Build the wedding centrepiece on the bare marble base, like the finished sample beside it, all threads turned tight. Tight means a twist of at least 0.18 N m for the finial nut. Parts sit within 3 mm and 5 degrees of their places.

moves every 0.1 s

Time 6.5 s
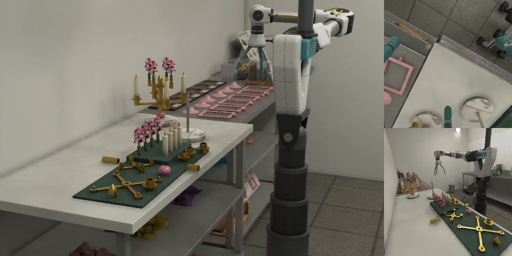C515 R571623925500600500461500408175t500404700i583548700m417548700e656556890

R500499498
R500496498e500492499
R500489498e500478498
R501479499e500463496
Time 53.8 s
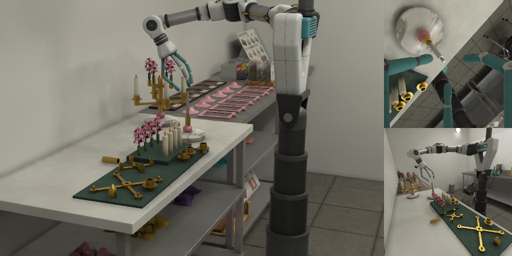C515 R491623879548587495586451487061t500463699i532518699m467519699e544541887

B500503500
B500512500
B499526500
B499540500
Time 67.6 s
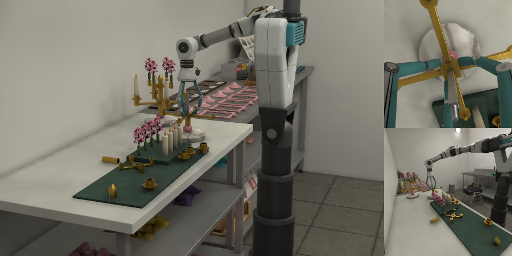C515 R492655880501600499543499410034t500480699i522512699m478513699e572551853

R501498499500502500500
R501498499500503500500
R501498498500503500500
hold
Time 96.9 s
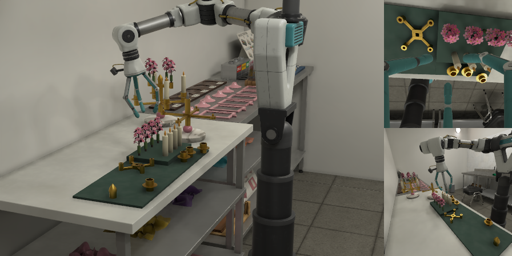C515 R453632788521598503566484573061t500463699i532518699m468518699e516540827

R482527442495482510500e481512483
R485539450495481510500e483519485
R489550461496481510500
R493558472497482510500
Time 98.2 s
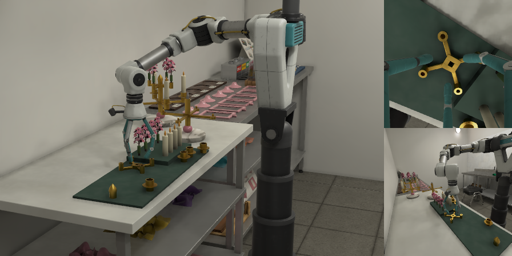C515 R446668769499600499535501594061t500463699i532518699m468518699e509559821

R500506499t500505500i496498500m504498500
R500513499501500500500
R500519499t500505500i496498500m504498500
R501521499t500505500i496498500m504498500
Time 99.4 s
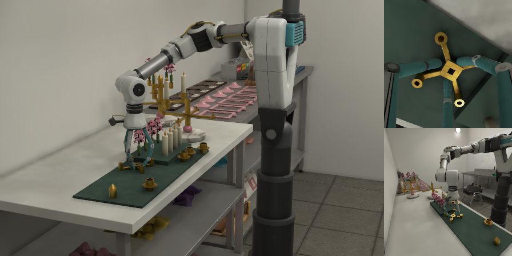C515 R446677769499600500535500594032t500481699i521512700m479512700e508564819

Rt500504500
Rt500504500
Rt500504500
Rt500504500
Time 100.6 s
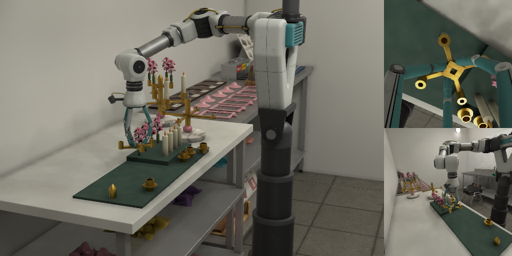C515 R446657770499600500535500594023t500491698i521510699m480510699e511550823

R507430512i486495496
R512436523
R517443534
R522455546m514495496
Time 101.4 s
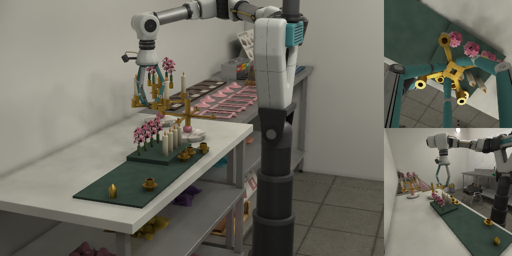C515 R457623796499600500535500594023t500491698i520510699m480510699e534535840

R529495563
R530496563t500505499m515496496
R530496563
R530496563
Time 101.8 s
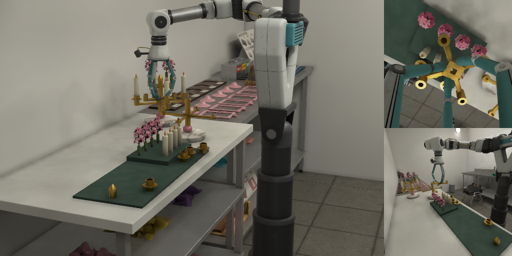C515 R467622818499600499534501594023t500491698i520510699m481511699e551537848

R530496564m515495495e543504512
R529496564i485496495
R529495564
R530495563t500504498
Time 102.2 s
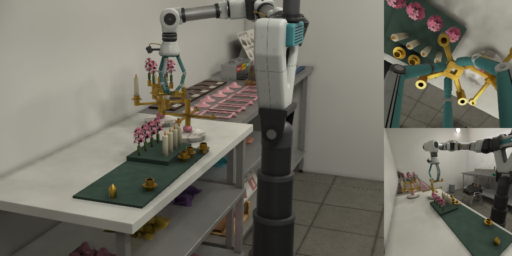C515 R476621840499600499534501594023t500491698i520510699m481511699e565539852

R530496563
R530497563i485496496
R529498562
R527501557e520503501
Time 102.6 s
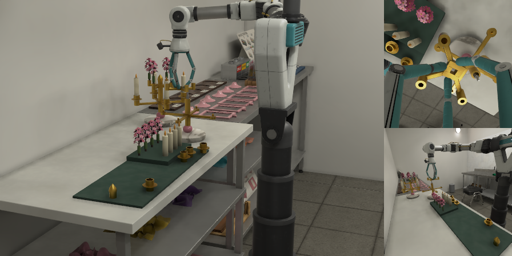C515 R486621862499600499535501594023t500491697i520511699m481511699e575541853

R523504549t500504499e513503501
R517507534
R511509521
R506508509
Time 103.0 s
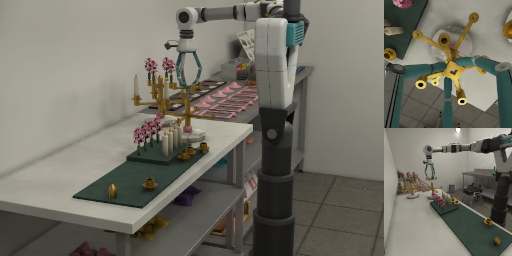C515 R492623875499600499534501594023t500491698i520511699m481511699e579542853

hold
R501500499501500500500i484496495
Rt500503499
hold
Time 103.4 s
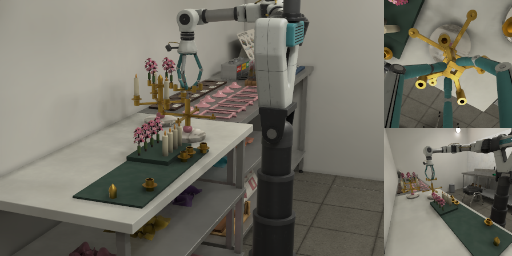C515 R493625877500600500534500594023t500491698i520511699m480511699e579543854

hold
Rm516495495
R500498498501500499500
R499500496503500498500
R498502494505500497500m515496495
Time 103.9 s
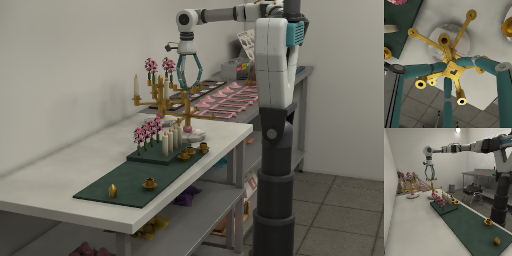C515 R492625876501600502534498594023t500491698i520511699m481511699e579543854

R499501494505500498500
R500500495m516496495
R501502497
R501506498
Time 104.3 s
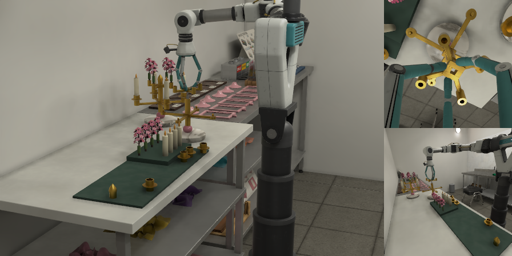C515 R492626876502600505534494594023t500491698i520511699m481511699e578542853

R501510498
R500511498
R500510498
R501509498
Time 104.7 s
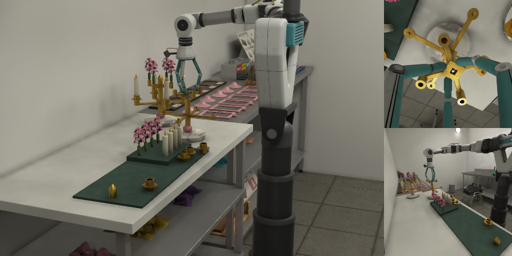C515 R492630876502600505534494594023t500491698i520511699m481511699e577543854

R501510498500497500500t500502499
R501511498500495500500
R501508499
hold
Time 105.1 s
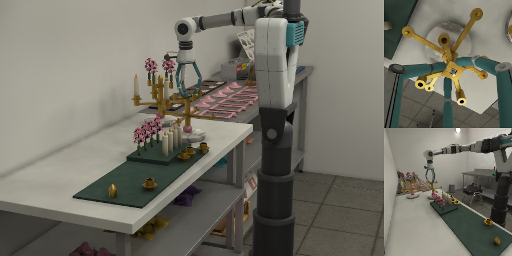C515 R492634876502600505531494595024t500490698i520510699m480511699e577545854

Rt500503500
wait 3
Rt500501499i492498498m508498498
Rt500500499i500500501m500500501
Rt500499500i501501500m499501500
R501499498t500499501i501501500m499501500
Rt500498500i501501499m499501499
R501499498t500497500i502502500m498502500
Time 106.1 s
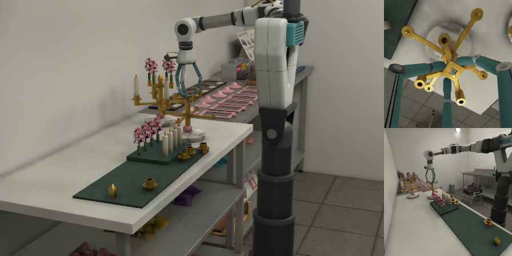C515 R492634876502600505530494595028t500488699i522511699m478511699e577545854

Rt500486500i507505500m493505500
Rt500482501i510506501m491506501
Rt500486501i507505501m494504501
Ri502502500m499501500
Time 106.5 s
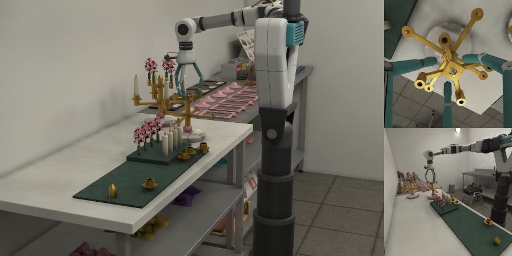C515 R492634876502600505530494595054t500470699i531517699m470517700e577545854

R501492498t500498500i498499500m502499500
R500480498500499500500t500499500i497498500
R498470492
R495465481500498500500m501500500
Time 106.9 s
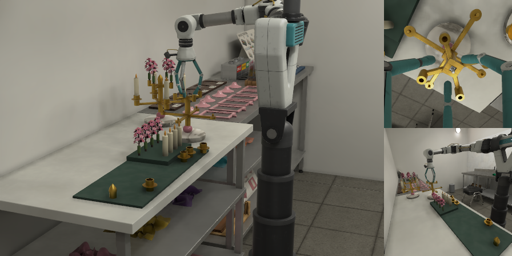C515 R492630875502600505530494595052t500468699i529516699m471516700e577544854

R490469466500497500500
R485480451500495500500e490492499
R481491440499494500500e484491498
R479501435499494500500e480494498
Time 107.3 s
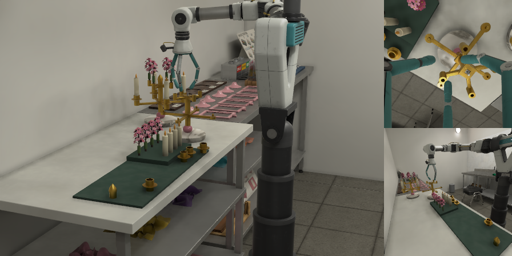C515 R488622862502600505525495597052t500468699i528516699m472516700e575541853

R479507434499495500500
R479510434499496500500
R479513434499496500500
R479514434499496500500
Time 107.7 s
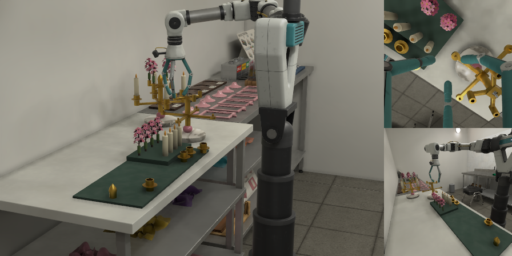C515 R480625840501600505520495598052t500468699i528516699m472516700e566540852

R479514434499496500500e465500493
R479514434499496500500e462500491
R479514434499496500500e460501489
R480514434499496500500e459502487
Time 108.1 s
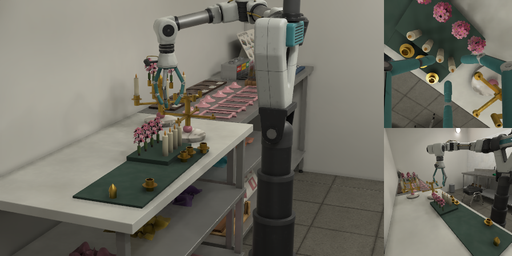C515 R473631819502600504515496599052t500468699i528516699m472516700e552539849

R479514434499496501500e457502484
R480514434499496500500
R480514434499496500500
R479513434499496500500
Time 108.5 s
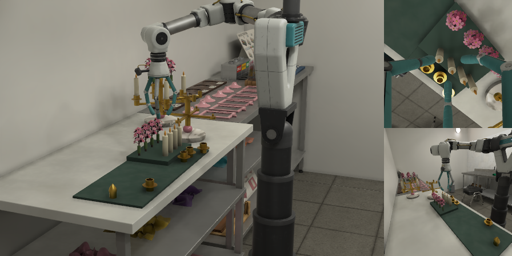C515 R466636797502600503511496599052t500468699i528516699m472516700e536540842

R479514434499496501500
R479513434499496501500
R479514434499496501500e455510467
R479514434499496501500e457509465
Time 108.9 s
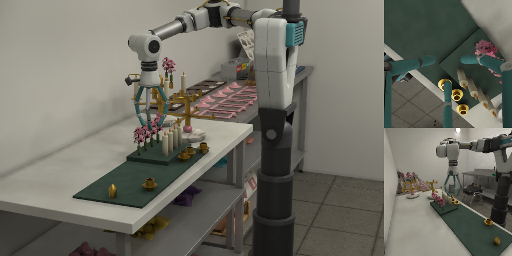C515 R459641775501600503506497600052t500468699i528516699m472516700e520543832

R479514434499495501500e457509460
R479514434499495501500
R480514434499496500500
R480514435499496500500
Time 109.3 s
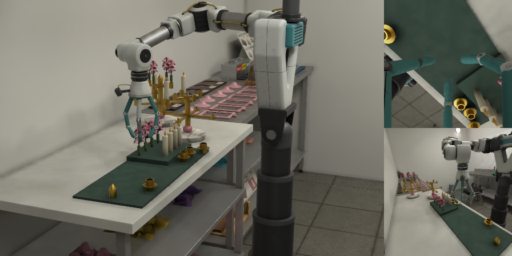C515 R452646754501600502501498600052t500468699i528516699m472516700e506546817

R479514435499496501500
R479514434500496501500
R479514434500496501500
R479514434499496501500
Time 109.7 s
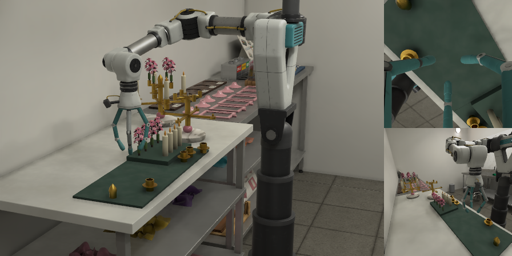C515 R446650735501600502497499600052t500468699i528516699m472516700e494552799

R480515435499495501500
R480516435499495501500
R481517439499495501500
R483517445499496501500
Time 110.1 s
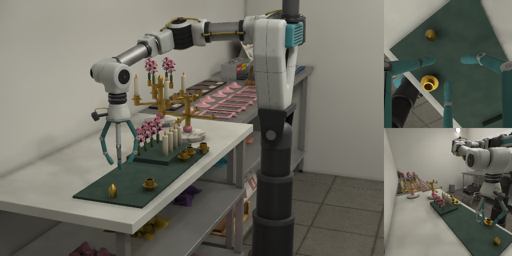C515 R438656711501600501491499600052t500468699i528516699m472516700e488558779

R487517456
R491518470
R495515483500499501500
hold
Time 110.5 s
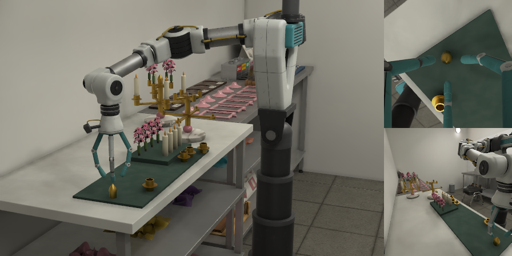C515 R434663699501600500488500599052t500468699i528516699m472516700e486564767

hold
hold
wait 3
R501500500
hold
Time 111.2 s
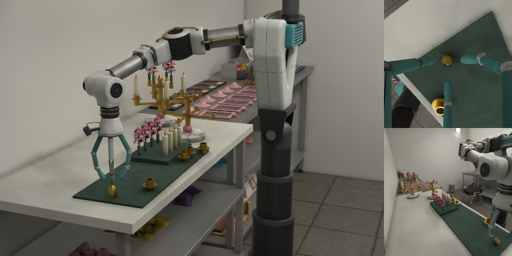C515 R434664698500600500488500599052t500468699i528516699m472516700e486564766

R501500500
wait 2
R501507499t500505500i496498500m505497500
R501515499
R501521499t500505500i496498500m505497500
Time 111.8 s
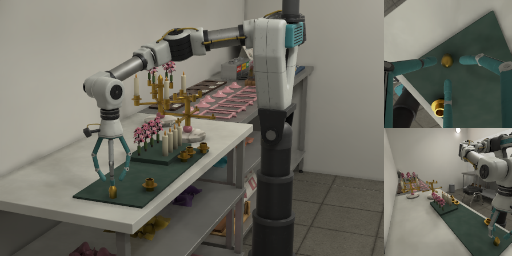C515 R434666699500600500488500599044t500472699i525514699m476514700e486566765

R501522499500500501500t500505500i496498500m505497500
R500518500t500505500i496498500m505497500
R501513499t500505500i496498500m505497500
R501507499t500505500i496498500m505497500
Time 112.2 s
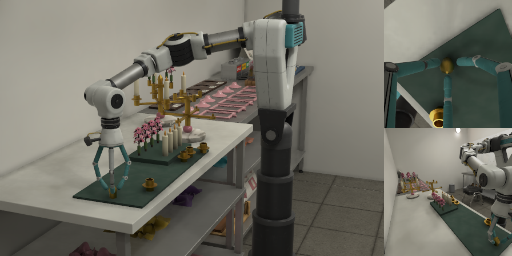C515 R434672699500600500488500599031t500479699i520512699m482510700e487570764

Rt500505500i496498500m505497500
Rt500505500i496498500m505497500
Rt500499500i496497500m500500499
Rt500503499i495497499m506497498
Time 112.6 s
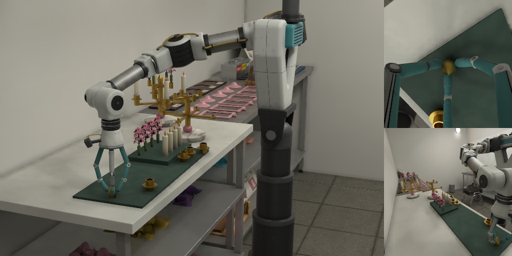C515 R434673698499600500488500599025t500482700i518511700m485509700e487570764

Rt500508497i491494496m511493495
R501493501t500509497m511494496
R502481503500499500500
R504469511500498500500i491495497
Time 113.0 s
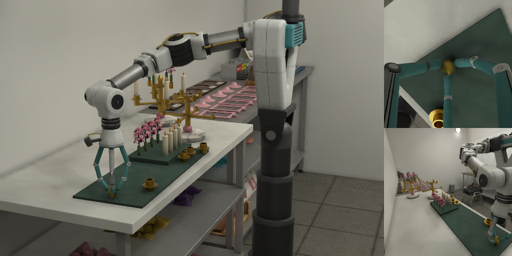C515 R434672699500600500488500599023t500483699i517510699m486509699e487569765

R509460524500497500500
R514459538500495500500e503468545
R518463550500494500500
R521469558500494499500t500509497i488494496m511492496
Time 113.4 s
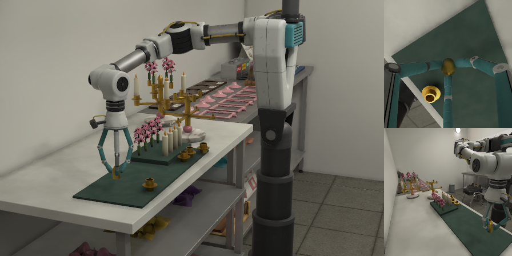C515 R437659710499600500483500599023t500483699i517510699m486509699e488559779

R523475561500494499500t500510497i487493495m512491495
R523479563500495499500i486492495m513491495
R523481563500495499500t500507498i491494497m509494497
R523483564500495499500
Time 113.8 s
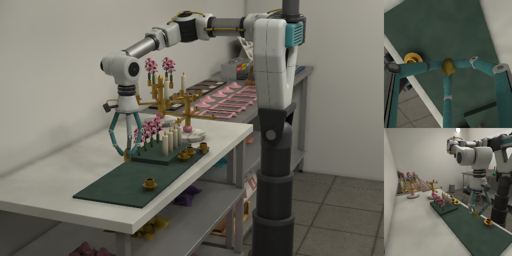C515 R444652728499600500477500597022t500483699i516510699m486508699e495552800

R523483563501495499500
R523483563501495499500m510494497
R523483563501495499500e538486548
R522483563500495500500e541486546
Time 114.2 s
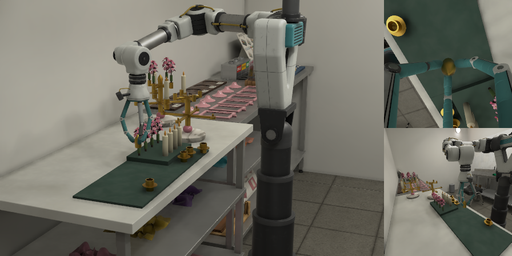C515 R452646753499600500471500596023t500483699i517510699m485508699e507548818

R523483563500495500500
R523483563500495500500
R523483563500495499500
R523483563501495499500
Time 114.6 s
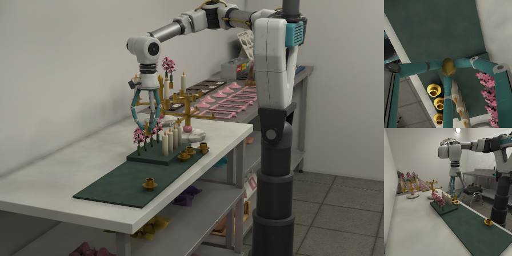C515 R459641775499600499465500594023t500483699i517510699m485508699e522544833

R522483563501495499500
R522483563501495500500
R523483563500495500500e550495525
R523483563500495500500e552494523
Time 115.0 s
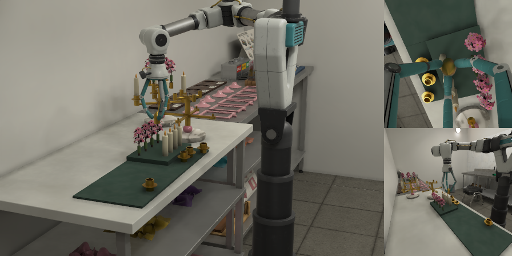C515 R466636796499600500460500592023t500483699i517510699m486508699e539542844

R523483563500495500500
R523483563501495500500
R523483563501495499500
R523483563501495499500
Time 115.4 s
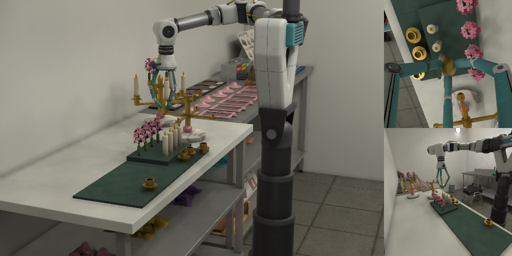C515 R473631818499600500455500589023t500483699i517510699m485508699e555541850

R522483563501495499500
R522483563500495500500e539500507
R523483563500495500500
R523483563501495500500
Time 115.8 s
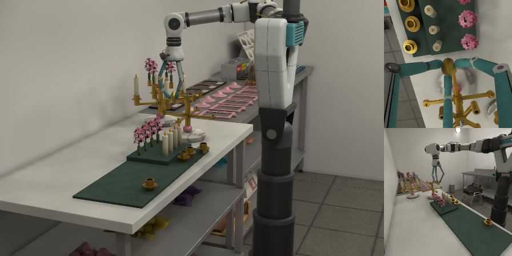C515 R480625840499600499449501586023t500483699i517510699m485508699e568541853

R523483563501495500500
R523484563501494500500
R523485563501494500500
R521487559501494500500
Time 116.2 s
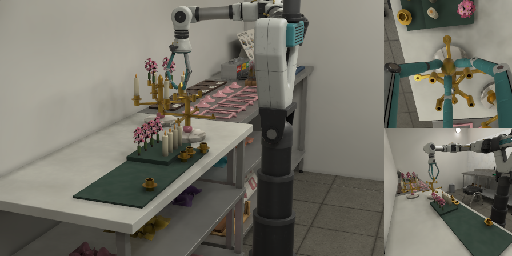C515 R487621859499600499445500583023t500483699i517510699m485508699e577542853

R519491553e509498500
R515497541501497500500e505498500
R510504527501498500500e502500500
R506507514e501503500
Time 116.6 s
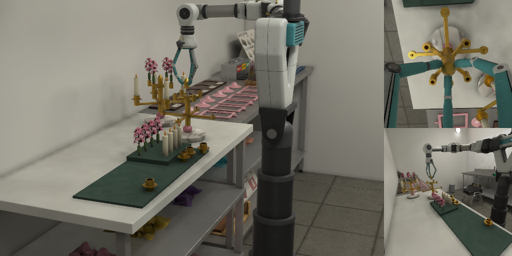C515 R493619877499600499440500580023t500483699i517510699m485508699e580542853

Re500503500
hold
hold
R501498498
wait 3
R501498497
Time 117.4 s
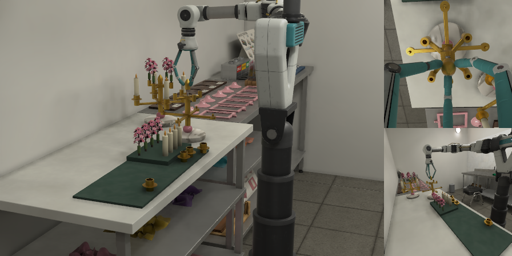C515 R493621879499600500440500580023t500483699i517510699m485508699e580542853

R500498496
hold
Rt500506498i492493497
hold
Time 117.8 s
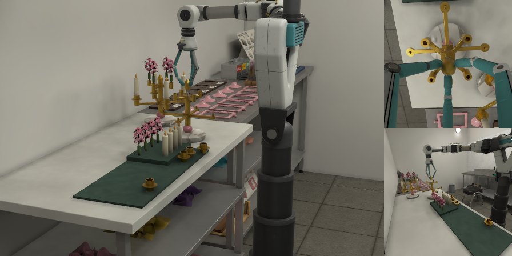C515 R493621879499600500440500580023t500482699i517509699m486508699e580542854

R501498498
hold
hold
R501501499
R500505499500500499500t500508498i491496497
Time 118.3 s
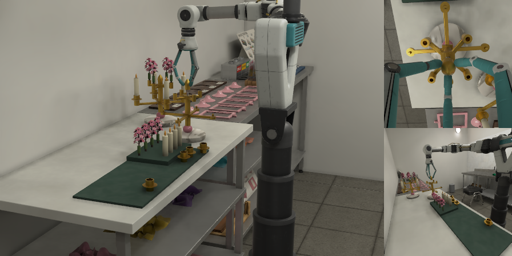C515 R493621879499600500440500580023t500482699i517509699m486508699e580542853

R500509499
R500511499
R501511499
R501510499
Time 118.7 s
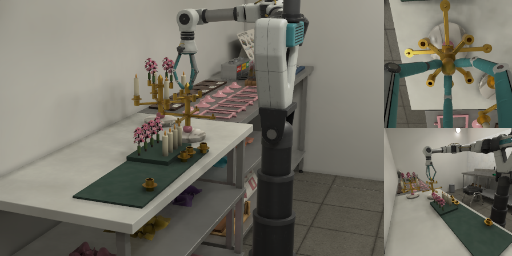C515 R493625879500600500440500580023t500482699i517510699m486508699e579543854

R501506498
hold
hold
hold
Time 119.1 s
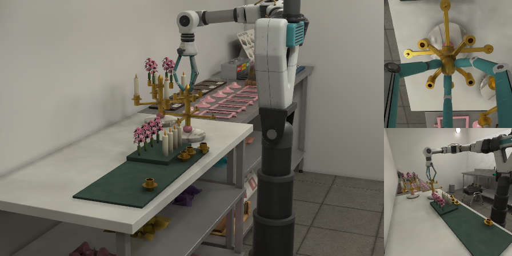C515 R493627879500600500440500580022t500482699i517509699m486507699e579544854

R501499499500522501500t500509498i490494497m510493496
R501499499500543501500
R501499498500559500500i489494497
R501499498500565500500t500510497m510493496
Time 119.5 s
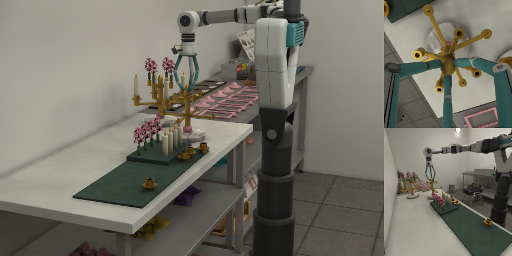C515 R493627879500600500482500598022t500482699i517508699m486507699e579544854

R500499498500567500500
R500499498500568500500e498498500
R500499497500568500500t500512497i488494496m512492496
R500499498500567500500t500513496i486493495m514491495
